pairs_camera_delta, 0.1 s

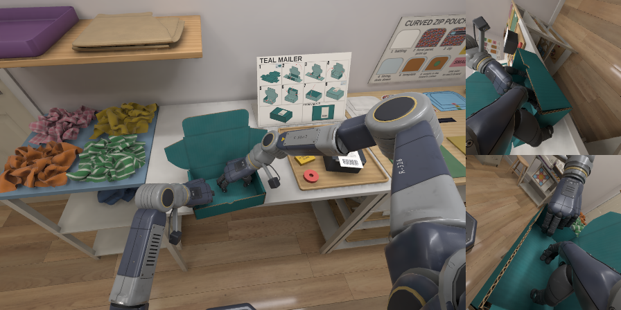R 7 112 769, -4 56 83, -98 13 -14, 60, tips 14 8 124, 24 83 125, 6 83 125, -10 41 65, -21 40 59. L -119 150 718, -25 26 93, -94 15 -30, 29, tips 15 -24 124, 24 -69 125, 7 -68 124, -10 -40 60, -22 -40 55. Base. Head -7 49. Camera 1488, 0 -66 -75

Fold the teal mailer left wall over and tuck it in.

R: position x=+2 y=+10 z=+11 rotation rx=+0.0 ry=-0.5 rz=-0.2 grip=-2 thumb thumb_x=+1 thumb_y=+2 thumb_z=+1 index index_x=+0 index_y=+0 index_z=+1 middle middle_x=+0 middle_y=+0 middle_z=+0 ring ring_x=+0 ring_y=+0 ring_z=+0 little little_x=+0 little_y=+0 little_z=+0 | L: position x=+0 y=+1 z=+5 rotation rx=-0.4 ry=+0.0 rz=+0.2 grip=+3 thumb thumb_x=+0 thumb_y=+1 thumb_z=+0 index index_x=+0 index_y=-1 index_z=+0 middle middle_x=-1 middle_y=-2 middle_z=+1 ring ring_x=+0 ring_y=+0 ring_z=+5 little little_x=+1 little_y=+1 little_z=+4 | base forward=+0 left=+0 turn_left=+0.0 | head pan=+0.1 tilt=-0.1
